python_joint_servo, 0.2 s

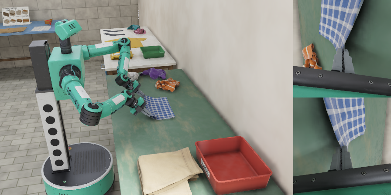R joints 69 73 -89 132 -153 62 -14, 551 -325 44, 73 -1 -68, 68 0 73, 2. L joints 96 9 -115 114 40 -83 27, 560 -39 44, 73 0 -68, -68 1 -73, 2. Torso joints 546. Base. Camera 289 -1908 968, 14 88 -45, 98 -17 -3
right.servo_j([1.210, 1.274, -1.554, 2.295, -2.678, 1.082, -0.246])
right.gripper.move(0.002)
left.servo_j([1.683, 0.155, -2.009, 1.982, 0.701, -1.449, 0.471])
left.gripper.move(0.002)
torso.move(0.546)
base.move(0.000, 0.000, 0.000)

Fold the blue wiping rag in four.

right.servo_j([1.158, 1.286, -1.575, 2.315, -2.778, 1.068, -0.190])
right.gripper.move(0.001)
left.servo_j([1.662, 0.134, -2.045, 1.999, 0.662, -1.468, 0.525])
left.gripper.move(0.001)
torso.move(0.550)
